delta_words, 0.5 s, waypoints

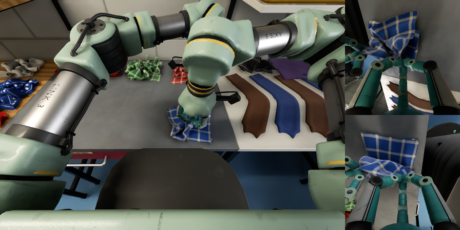R 64 336 243, 1 99 12, -53 11 -84, 0, tips 0 -8 143, 4 0 141, -5 4 143. L 85 339 353, -3 96 -29, -49 24 84, 1, tips 0 11 144, 7 -2 141, -8 -2 142. Base. Head 0 52. Camera 1207, 0 79 62, 100 0 0

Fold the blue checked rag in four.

R left 54 up 23 away 3 tipaway 0 open 21t500520487i477489480m525485478 L left 50 up 21 away 4 tipaway 0 open 14t500480486i476512482m524512480 B500500500
